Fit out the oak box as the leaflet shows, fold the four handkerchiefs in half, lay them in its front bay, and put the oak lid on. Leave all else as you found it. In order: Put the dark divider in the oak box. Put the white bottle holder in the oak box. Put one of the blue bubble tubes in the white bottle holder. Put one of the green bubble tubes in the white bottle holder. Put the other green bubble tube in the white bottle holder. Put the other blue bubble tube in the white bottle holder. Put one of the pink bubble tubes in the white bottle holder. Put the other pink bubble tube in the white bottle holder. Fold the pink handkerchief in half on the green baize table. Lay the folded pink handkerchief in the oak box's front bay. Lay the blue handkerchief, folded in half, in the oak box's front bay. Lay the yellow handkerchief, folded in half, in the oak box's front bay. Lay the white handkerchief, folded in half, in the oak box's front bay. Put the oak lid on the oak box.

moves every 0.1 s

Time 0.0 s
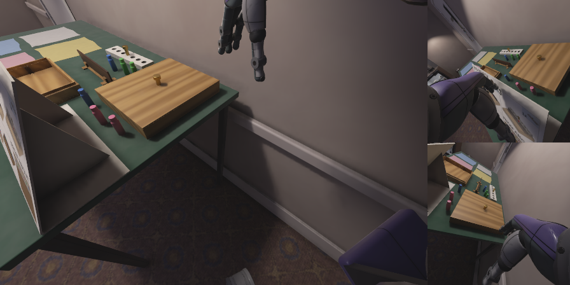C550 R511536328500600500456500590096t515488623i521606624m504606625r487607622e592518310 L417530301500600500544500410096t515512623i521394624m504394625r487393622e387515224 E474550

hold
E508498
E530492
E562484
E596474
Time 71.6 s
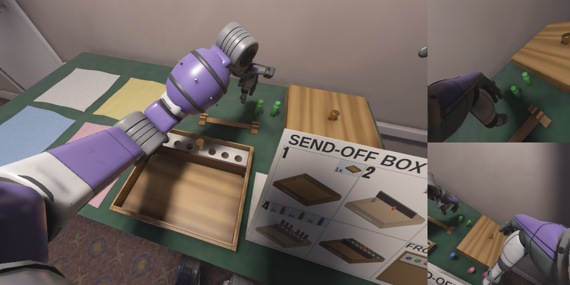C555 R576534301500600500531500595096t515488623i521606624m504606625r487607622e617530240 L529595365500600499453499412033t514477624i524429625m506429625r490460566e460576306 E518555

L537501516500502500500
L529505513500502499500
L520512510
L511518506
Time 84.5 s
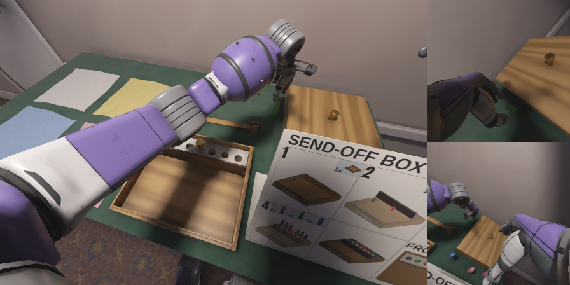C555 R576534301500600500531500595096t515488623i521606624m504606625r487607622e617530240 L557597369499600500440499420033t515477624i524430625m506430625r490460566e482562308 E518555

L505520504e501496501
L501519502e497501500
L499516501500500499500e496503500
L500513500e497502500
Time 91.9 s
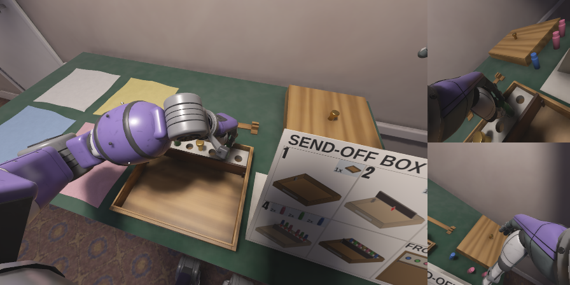C555 R576534301500600500531500595096t515488623i521606624m504606625r487607622e617530240 L508605320503600500439502421004t515465624i525439626m506452623r490457556e419580293 E518555

L500504500
hold
L500500500
hold
Lt503493498i498508497
Lt501498499i499503499
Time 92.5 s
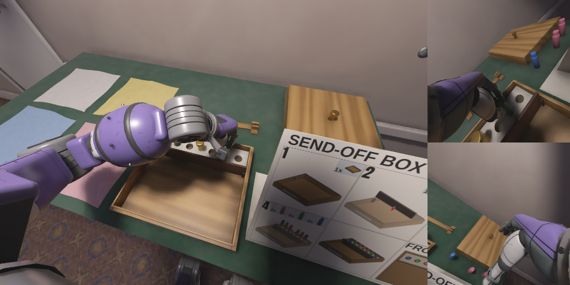C555 R576534301500600500531500595096t515488623i521606624m504606625r487607622e617530240 L508606320503600500439502421004t515465624i525439626m506452623r490457556e419580293 E518555

Lt500501500i500499500m500499500
Lt500501500i500499500m500498500
Lt500501500i500498500m500497500
Lt500502500i500498500m500497500
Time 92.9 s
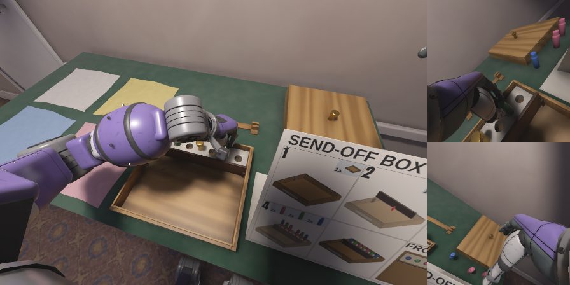C555 R576534301500600500531500595096t515488623i521606624m504606625r487607622e617530240 L508606320503600500439502421008t515467624i524437626m506450623r490457556e419580293 E518555

Lt500505500i500495500m500492501r500501502
Lt500510500i500491500m500483502r500501505
Lt500508500i499494499m500484502r500503506
Li499498500r500502506
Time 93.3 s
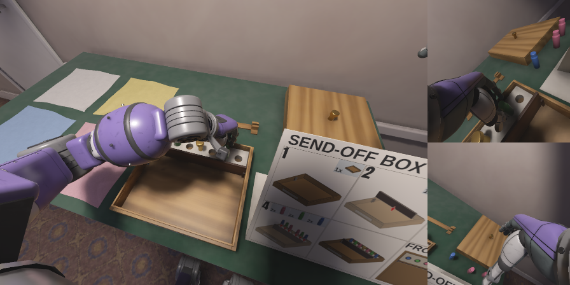C555 R576534301500600500531500595096t515488623i521606624m504606625r487607622e617530240 L508606320503600500439502421028t515475624i524429626m506435624r490459560e419580293 E518555

Li500501500m501496501r500501505
Li500501500m501498501
Lr500500502
Lm500499500
Lr500500501
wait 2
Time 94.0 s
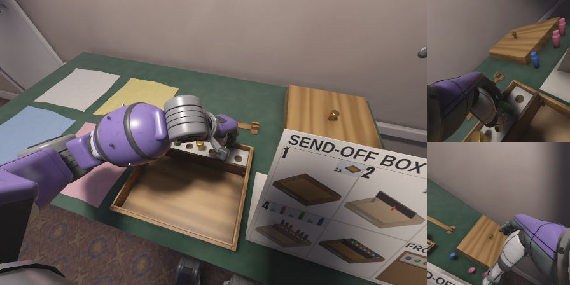C555 R576534301500600500531500595096t515488623i521606624m504606625r487607622e617530240 L508606320503600500439502421031t515477624i524430626m506430625r490460566e419580293 E518555

L500493500i500499500m500499500
L500486500
L500481500
L501480500499501500500
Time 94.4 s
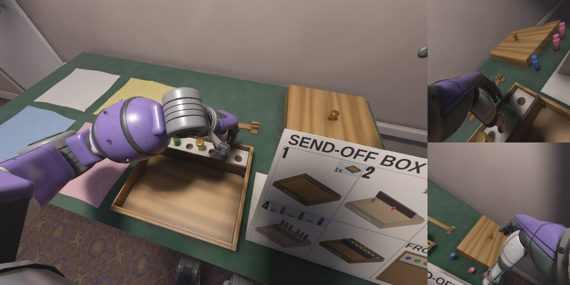C555 R576534301500600500531500595096t515488623i521606624m504606625r487607622e617530240 L508601320503600500439502421032t515477624i524429626m506429625r490460566e420579295 E518555

L504482501500504500500
L507486501500507500500
L508491501500511500500
L509494502500515500500e501491508
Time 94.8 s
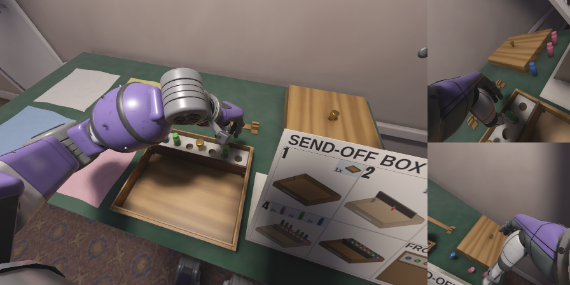C555 R576534301500600500531500595096t515488623i521606624m504606625r487607622e617530240 L510595320503600499433502426032t515477624i524429626m506429625r490460566e422576298 E518555

L510497502500516500500e501491508
L511499502500516500500
L512500502501517500500
L512500502501517500500
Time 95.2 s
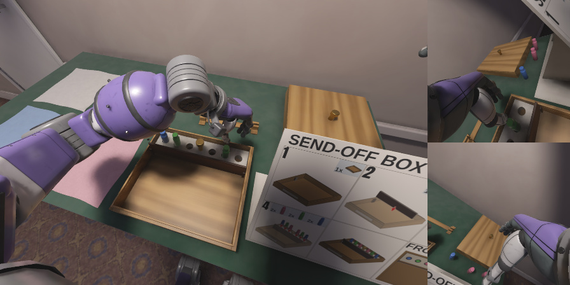C555 R576534301500600500531500595096t515488623i521606624m504606625r487607622e617530240 L515594321502600499416502446032t515477624i524429626m506429625r490460566e423573301 E518555

L512500501500517500500
L512500502500517500500
L512500502500516500500
L513500502500517500500
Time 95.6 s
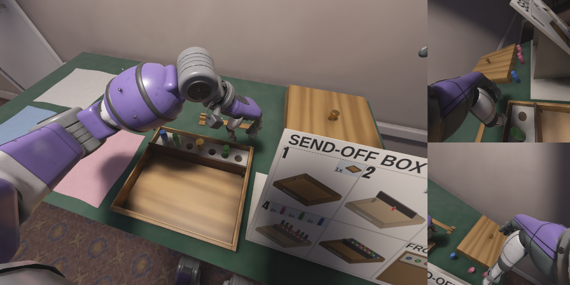C555 R576534301500600500531500595096t515488623i521606624m504606625r487607622e617530240 L520594321502600499405501468032t515477624i524429626m506429625r490460566e427572304 E518555

L512500502500517501500
L512499502501517500500
L512499501501516500500
L512500501500516500500
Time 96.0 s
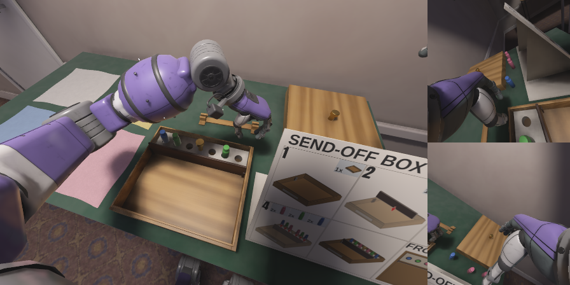C555 R576534301500600500531500595096t515488623i521606624m504606625r487607622e617530240 L525594322501600500400501492032t515477624i524429626m506429625r490460566e432570307 E518555

L512500501500517501500
L514500500500517500500
L522501497500517500500
L531501493500516500500
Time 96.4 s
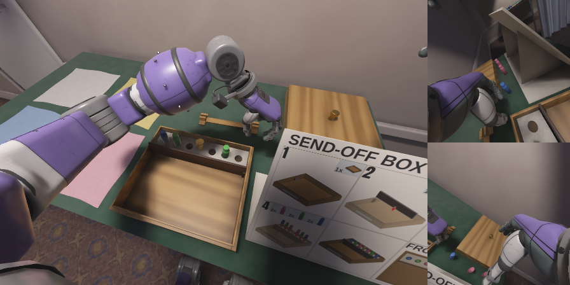C555 R576534301500600500531500595096t515488623i521606624m504606625r487607622e617530240 L532594322500600499401501517032t515477624i524429626m506429625r490460566e441569310 E518555

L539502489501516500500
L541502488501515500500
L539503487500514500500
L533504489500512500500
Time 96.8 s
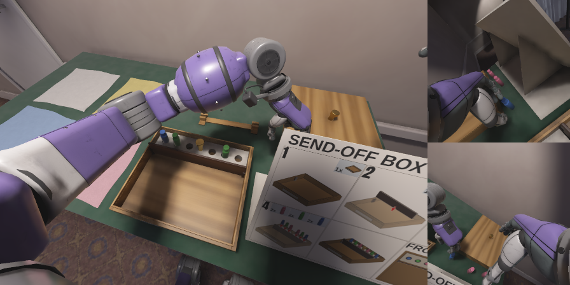C555 R576534301500600500531500595096t515488623i521606624m504606625r487607622e617530240 L548595317500600499408500539032t515477624i524429626m506429625r490460566e459567311 E518555

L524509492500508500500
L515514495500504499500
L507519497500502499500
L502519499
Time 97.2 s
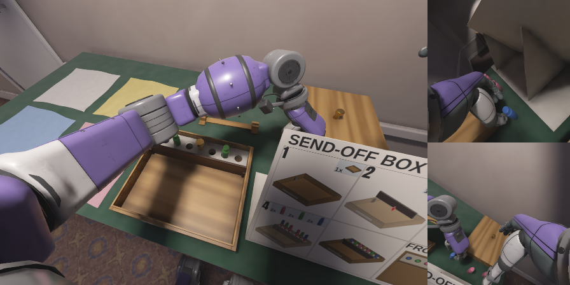C555 R576534301500600500531500595096t515488623i521606624m504606625r487607622e617530240 L556601315500600499412500547032t515477624i524429626m506429625r490460566e467568309 E518555

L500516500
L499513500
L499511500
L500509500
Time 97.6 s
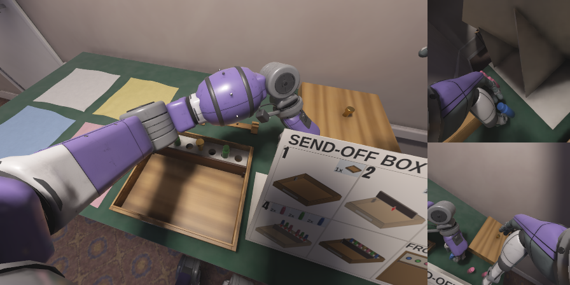C555 R576534301500600500531500595096t515488623i521606624m504606625r487607622e617530240 L556606315500600499412501547032t515477624i524429626m506429625r490460566e467571308 E518555

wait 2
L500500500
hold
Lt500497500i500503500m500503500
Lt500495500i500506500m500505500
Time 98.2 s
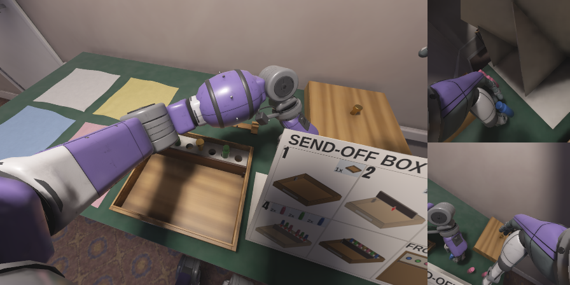C555 R576534301500600500531500595096t515488623i521606624m504606625r487607622e617530240 L556608315500600499412501547030t515475624i524431626m506431625r490460566e466571308 E518555

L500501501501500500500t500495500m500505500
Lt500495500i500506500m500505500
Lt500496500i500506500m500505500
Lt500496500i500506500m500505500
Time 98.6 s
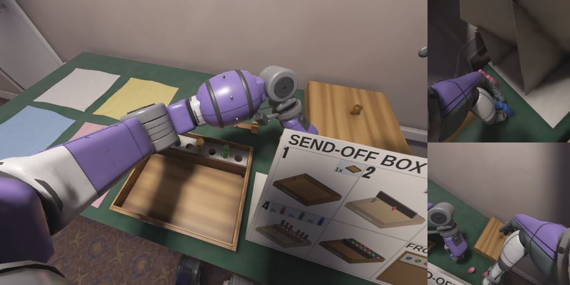C555 R576534301500600500531500595096t515488623i521606624m504606625r487607622e617530240 L556608315500600500412500547017t515470624i524439626m506437625r490460566e466571308 E518555

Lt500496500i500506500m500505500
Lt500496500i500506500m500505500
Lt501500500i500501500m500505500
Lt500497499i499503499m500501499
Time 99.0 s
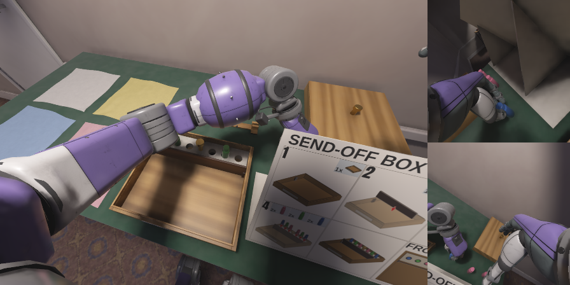C555 R576534301500600500531500595096t515488623i521606624m504606625r487607622e617530240 L556608315500600500412500547012t515469625i524442626m507442626r490460566e466571308 E518555

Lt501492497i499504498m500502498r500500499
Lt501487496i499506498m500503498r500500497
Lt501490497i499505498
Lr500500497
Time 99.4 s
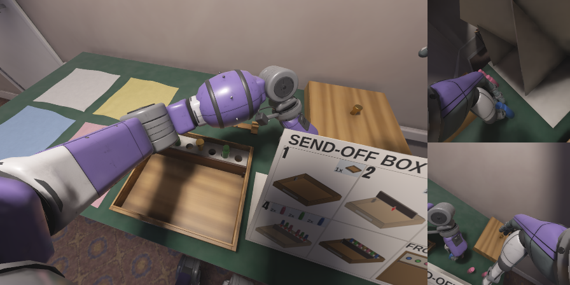C555 R576534301500600500531500595096t515488623i521606624m504606625r487607622e617530240 L556608315500600500412500547010t515467624i524442626m507441625r490460563e466571308 E518555

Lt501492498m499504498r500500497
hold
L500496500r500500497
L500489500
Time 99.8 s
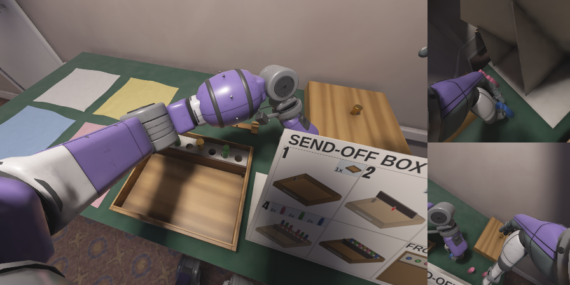C555 R576534301500600500531500595096t515488623i521606624m504606625r487607622e617530240 L556607315500600500412500547010t515467624i524442626m506441625r490460560e466571308 E518555

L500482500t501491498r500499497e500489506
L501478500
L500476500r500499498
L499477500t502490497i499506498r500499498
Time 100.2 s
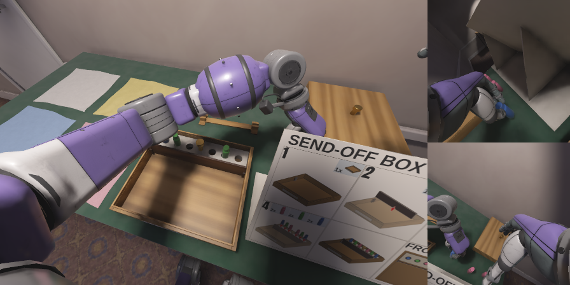C555 R576534301500600500531500595096t515488623i521606624m504606625r487607622e617530240 L556598315500600500412500547010t514467624i524442626m506441625r490459557e467567310 E518555

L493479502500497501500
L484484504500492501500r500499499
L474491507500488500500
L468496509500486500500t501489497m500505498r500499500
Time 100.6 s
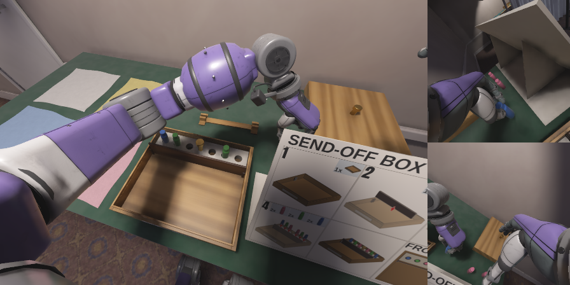C555 R576534301500600500531500595096t515488623i521606624m504606625r487607622e617530240 L548592317500600501406500535010t515467624i524442626m506441625r490457556e460566312 E518555

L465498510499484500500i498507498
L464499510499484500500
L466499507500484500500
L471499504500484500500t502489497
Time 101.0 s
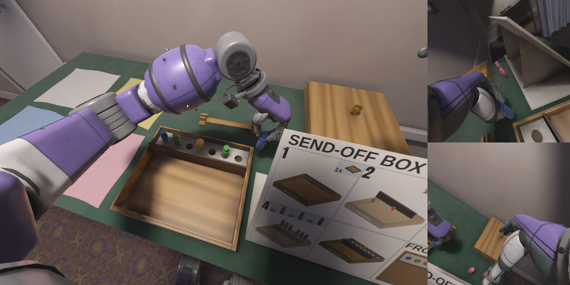C555 R576534301500600500531500595096t515488623i521606624m504606625r487607622e617530240 L533592320500600500401500512010t514467624i524442626m506441625r490457556e444568311 E518555

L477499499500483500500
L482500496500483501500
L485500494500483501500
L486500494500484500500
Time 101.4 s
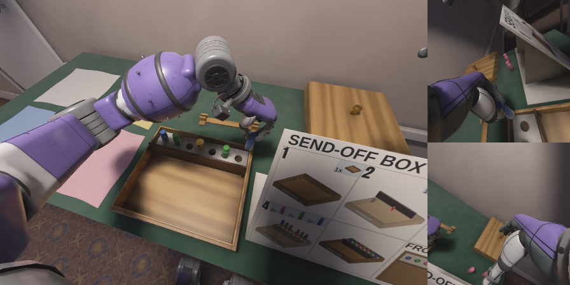C555 R576534301500600500531500595096t515488623i521606624m504606625r487607622e617530240 L525592319500600500401500487010t514467624i524442626m506441625r490457556e434569308 E518555

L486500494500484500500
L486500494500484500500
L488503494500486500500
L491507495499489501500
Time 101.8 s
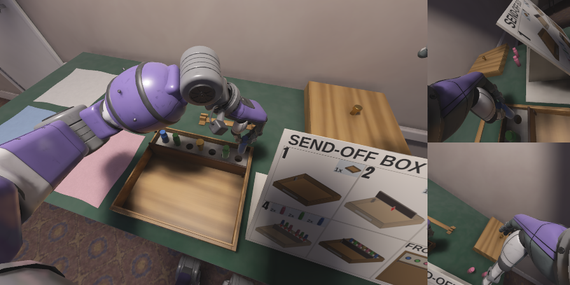C555 R576534301500600500531500595096t515488623i521606624m504606625r487607622e617530240 L520592316500600500406500466010t514467624i524442626m506441625r490457556e428571305 E518555

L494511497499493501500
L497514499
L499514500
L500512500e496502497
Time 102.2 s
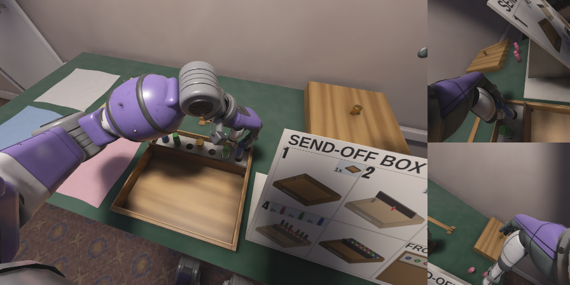C555 R576534301500600500531500595096t515488623i521606624m504606625r487607622e617530240 L519597316499600500408499462010t514467624i524442626m506441625r490457556e426574302 E518555

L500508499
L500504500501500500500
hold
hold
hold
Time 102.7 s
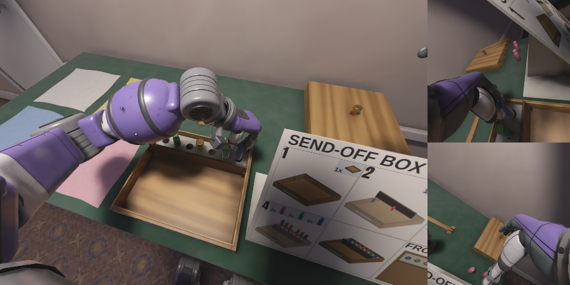C555 R576534301500600500531500595096t515488623i521606624m504606625r487607622e617530240 L519599316499600500408499462010t514467624i524442626m506441625r490457556e426574302 E518555

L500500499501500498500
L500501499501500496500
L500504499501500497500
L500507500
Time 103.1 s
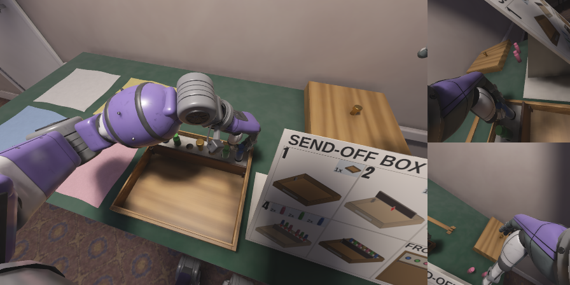C555 R576534301500600500531500595096t515488623i521606624m504606625r487607622e617530240 L519600315503600502408503462010t514467624i524442626m506441625r490457556e424575300 E518555

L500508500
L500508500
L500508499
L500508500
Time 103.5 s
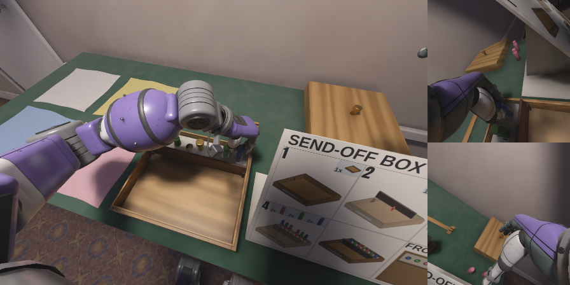C555 R576534301500600500531500595096t515488623i521606624m504606625r487607622e617530240 L519604315503600502408503462010t514467624i524442626m506441625r490457556e423576299 E518555

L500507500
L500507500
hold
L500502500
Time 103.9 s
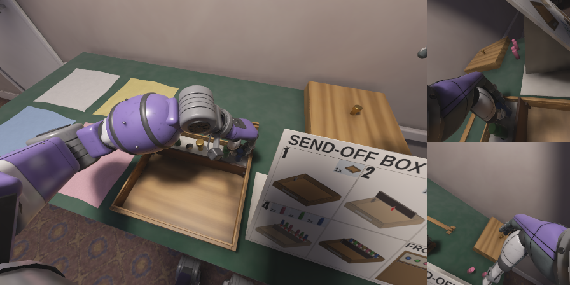C555 R576534301500600500531500595096t515488623i521606624m504606625r487607622e617530240 L519606315503600502408503462010t514467624i524442626m506441625r490457556e423577298 E518555

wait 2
Lt501491498i499506498m500503499
Lt500497499i500502499m500501499
Lt500501500i500499500m500499500
Lt500501500i500498500m500499500
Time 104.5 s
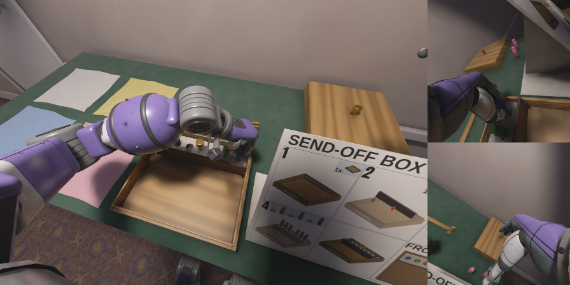C555 R576534301500600500531500595096t515488623i521606624m504606625r487607622e617530240 L519606315503600502408503462012t514468624i524442626m506440625r490457556e423577298 E518555

Lt500502500i499498500m500498500
Lt500502500i500498500m500497500
Lt501505500i500493500m500494500r500501501
Lt501506500i500491500m500493500r500501505
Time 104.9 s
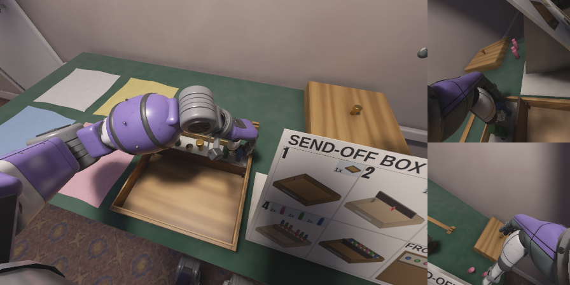C555 R576534301500600500531500595096t515488623i521606624m504606625r487607622e617530240 L519606315503600502408503462018t514471624i524438626m506437625r490457556e423577298 E518555

Lr500503506
Lm500497500r500502507
Lr500501505
hold
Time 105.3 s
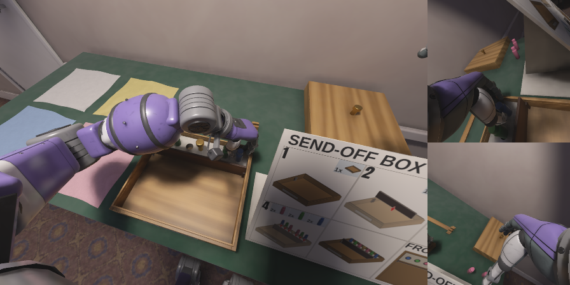C555 R576534301500600500531500595096t515488623i521606624m504606625r487607622e617530240 L519606315503600502408503462029t515475624i524431626m506431625r490460564e423577298 E518555

Lr500500502
hold
hold
R500498500 L500498500
R500491499e499493500 L500491501e502496498
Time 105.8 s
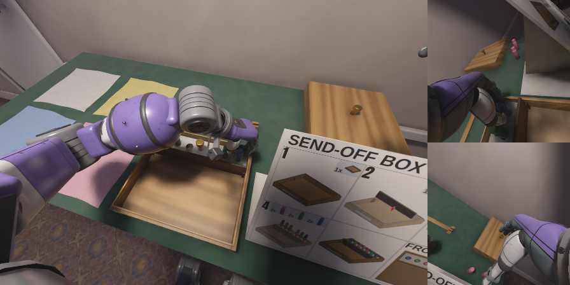C555 R576533301500600500531500595096t515488623i521606624m504606625r487607622e617530240 L519606315503600502408503462029t515476624i524431626m506431625r490460566e423577298 E518555

R500483499501500500500e499484498 L500482501501500500500e503489495
R500476499e498477497 L501476501e503483494
R500471499501500499500e497473498 L500472500e503480495
R499472499e497473498 L500472501e502478496
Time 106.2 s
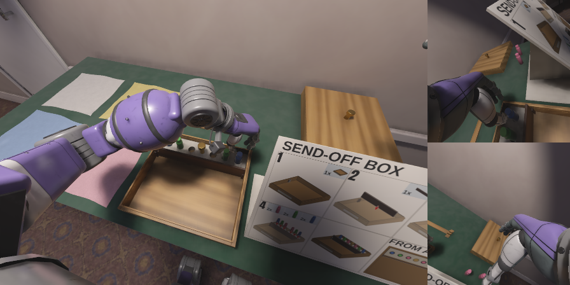C555 R577531303500600502531498595096t515488623i521606624m504606625r487607622e617531242 L520604319503600503408504462029t515476624i524431626m506431625r490460566e425580299 E518555

R499476500e498475495 L500476500e501478495
R500480500e498477493 L500479500501500500500e500478494
R500478499e498476493 L500478500e500477493
R500479499e497477492 L500479500e500477493
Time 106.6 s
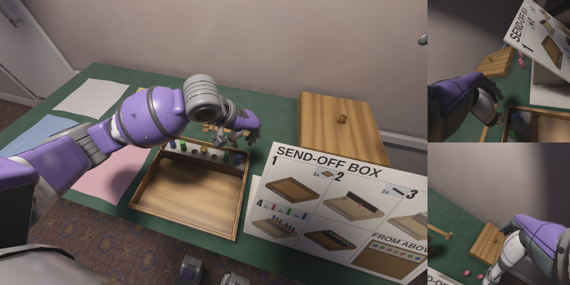C555 R578532306500600502531498595096t515488623i521606624m504606625r487607622e617529244 L521604322503600504408504462029t515476624i524431626m506431625r490460566e427579300 E518555

R500479500e497476492 L500479500e501477492
R500482501e497477491 L500481500e501477491
R500486502e496479489 L500486499499500500500e501478488
R500494502499500501500e497484489 L500495498498500500500e500484487
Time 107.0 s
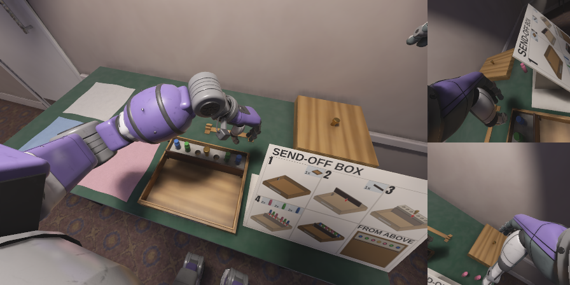C555 R580535313500600501531498595096t515488623i521606624m504606625r487607622e618531247 L523608329503600503408504462029t515476624i524431626m506431625r490460566e429581303 E518555

R501501502 L500501498e501493491
Le501501496
hold
hold
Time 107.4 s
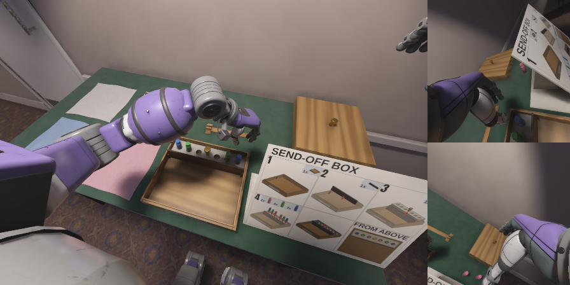C555 R581538315500600500531500595096t515488623i521606624m504606625r487607622e618531246 L524610329503600502408503462029t515476624i524431626m506431625r490460566e430582302 E518555

L500498501500500500500
hold
R500499500 L499499500 B500500499
L498499500 B500500498
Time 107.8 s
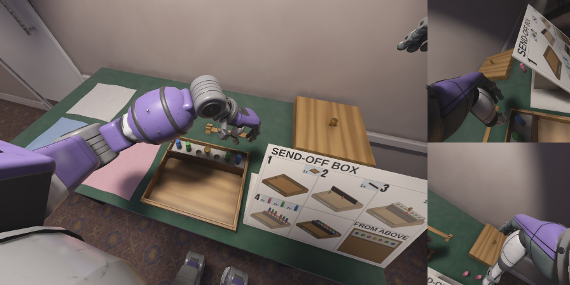C555 R581538315500600501531500595096t515488623i521606624m504606625r487607622e618531246 L523610329503600502408503462029t515476624i524431626m506431625r490460566e430582302 E518555

L496499501500499500500 B500500496
L495499501 B500499495
L494500501500498500500 B500499493
L493500502 B500499492
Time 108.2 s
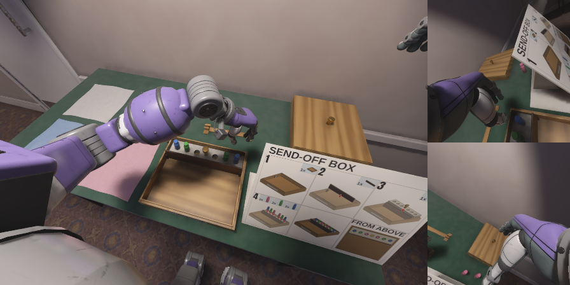C555 R581538315500600501531499595096t515488623i521606624m504606625r487607622e618531246 L521610330503600501408503460029t515476624i524431626m506431625r490460566e428581301 E518555

L492499502500498500500 B500499491
L490499502500498500500 B501498490
L489500502500497500500 B501498488
L488500502500497500500 B501498486
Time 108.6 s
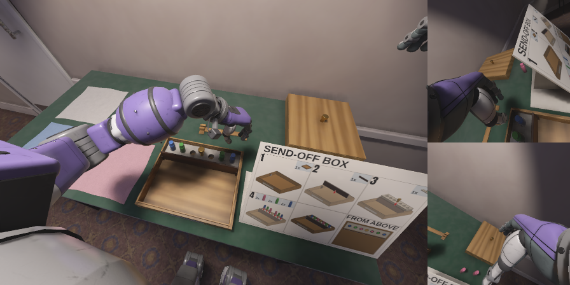C555 R581538315500600501531499595096t515488623i521606624m504606625r487607622e618531246 L517610331503600502410503457029t515476624i524431626m506431625r490460566e424581300 E518555

L488500502500497500500 B500498485
L485499502500497500500 B500498484
L485499502500497500500 B500497483
L484500502500497500500 B501497482
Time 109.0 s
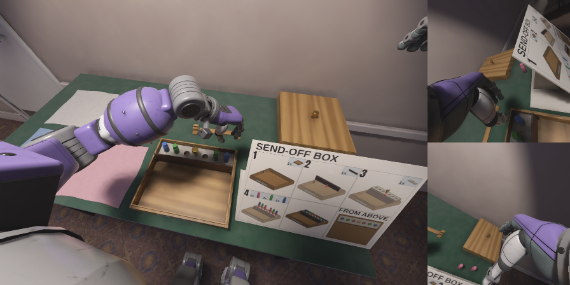C555 R581538315500600501531499595096t515488623i521606624m504606625r487607622e618531247 L511610331503600502412503453029t515476624i524431626m506431625r490460566e419579298 E518555

L483501502500496501500 B501497481
L482499502500496500500 B501497480
L481499502500496500500 B501497480
L481500501500496500500 B501497479
